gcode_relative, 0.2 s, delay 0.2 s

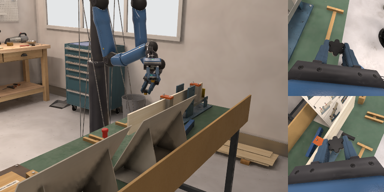R 573 -346 267, 46 -61 -64, -80 -60 0, 37. L 432 -193 136, 5 -77 -64, -100 -7 0, 37. Base. Camera 1413 -1725 634, -52 81 -28, 83 55 3

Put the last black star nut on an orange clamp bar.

T1 G91 G1 X0.0 Y0.0 Z0.0 A0.0 B0.0 C0.0 S26.8
T2 G91 G1 X0.0 Y0.0 Z0.0 A0.0 B0.0 C0.0 S26.8
M100 (base) -0.1 0.4 0.0
